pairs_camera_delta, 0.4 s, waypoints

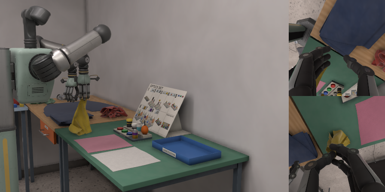R -368 10 2030, 0 99 17, 26 16 -95, 0, tips 0 -12 143, 23 -9 142, 0 4 148, -23 -10 141. L -477 19 2217, -1 99 17, 50 -14 85, 34, tips 0 27 145, 23 -25 147, 0 -25 146, -23 -25 147. Base. Camera 566, 0 -99 -17

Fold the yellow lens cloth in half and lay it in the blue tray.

R: position x=+0 y=+0 z=+0 thumb thumb_x=+0 thumb_y=+14 thumb_z=-7 index index_x=+0 index_y=+0 index_z=+0 middle middle_x=+0 middle_y=-14 middle_z=-7 ring ring_x=+0 ring_y=+0 ring_z=+0 | L: position x=+0 y=+0 z=+0 grip=+1 thumb thumb_x=+0 thumb_y=+0 thumb_z=+0 index index_x=+0 index_y=+0 index_z=+0 middle middle_x=+0 middle_y=-1 middle_z=+0 ring ring_x=+0 ring_y=+0 ring_z=+0
